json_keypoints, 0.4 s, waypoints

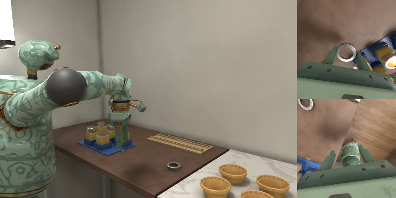R 420 -266 156, 0 0 -100, -45 -89 0, 72. L 508 355 111, 1 1 -100, -33 -95 -1, 57. Base. Camera 262 -1080 435, 30 94 -14, 95 -31 -2
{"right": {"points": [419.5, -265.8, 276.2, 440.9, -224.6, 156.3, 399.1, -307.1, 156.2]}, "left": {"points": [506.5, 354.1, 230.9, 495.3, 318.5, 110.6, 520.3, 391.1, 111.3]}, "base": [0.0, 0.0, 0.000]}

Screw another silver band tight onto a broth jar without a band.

{"right": {"points": [419.5, -265.8, 276.3, 440.9, -224.7, 156.3, 399.2, -307.1, 156.2]}, "left": {"points": [438.9, 309.0, 256.0, 453.3, 279.6, 135.8, 424.0, 339.4, 136.1]}}
